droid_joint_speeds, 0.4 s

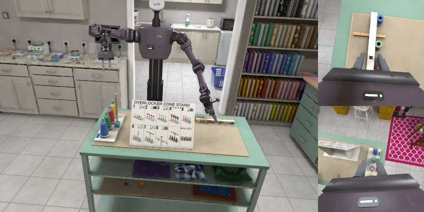R joints 112 65 -98 101 -67 -2 -68, 605 -297 1273, 56 14 -82, 26 -97 1, 30. L joints 4 35 -9 68 -10 -71 -74, 443 542 842, 0 53 -85, 100 0 0, 39. Torso joints 901. Base. Camera 2135 146 1808, -89 -4 -46, -6 100 4

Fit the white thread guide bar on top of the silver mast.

[0.00, 0.00, 0.00, 0.00, 0.00, 0.00, 0.00, 0.73, 0.05, -0.01, -0.08, -0.12, 0.04, 0.08, 0.01, 0.64, 0.000, 0.000, 0.000, 0.000]
